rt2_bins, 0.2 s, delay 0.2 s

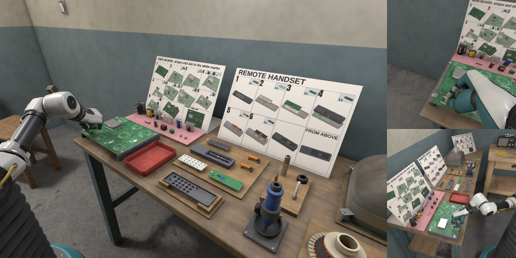R 404 -258 56, 29 37 -88, 80 -61 0, 0, tips 15 39 124, 17 52 125, 7 44 74, -10 40 66, -21 39 59. Base. Camera -355 -707 465, 88 2 -48, 2 -100 0

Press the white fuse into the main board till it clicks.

0 127 128 126 128 128 128 254 129 131 127 129 123 127 128 128 127 128 129 126 128 128 126 128 128 128
